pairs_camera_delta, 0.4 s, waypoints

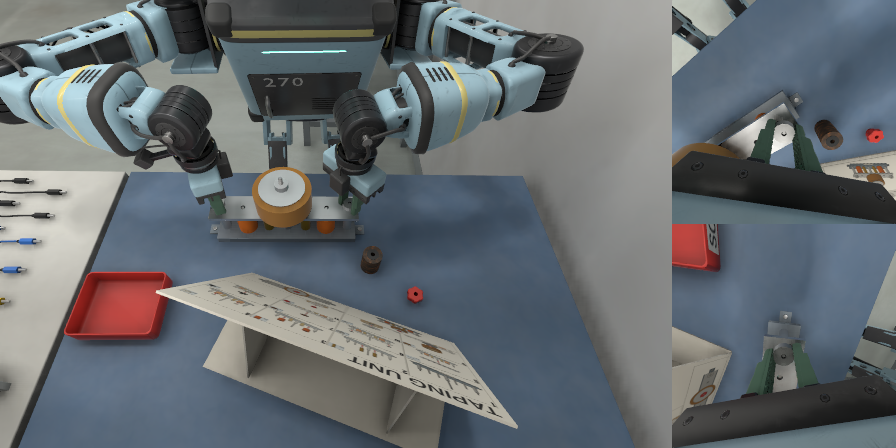R -235 -43 669, -4 54 84, -36 -79 49, 25. L 27 -41 681, -4 54 84, 70 61 -36, 25. Base. Camera 652, 4 -54 -84

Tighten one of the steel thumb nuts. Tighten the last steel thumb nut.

R: position x=-2 y=+0 z=+0 rotation rx=-2.0 ry=+27.7 rz=+44.1 grip=-25 | L: position x=+0 y=+1 z=+1 rotation rx=-1.9 ry=+28.2 rz=+44.0 grip=-25 | base forward=+0 left=+0 turn_left=+0.0
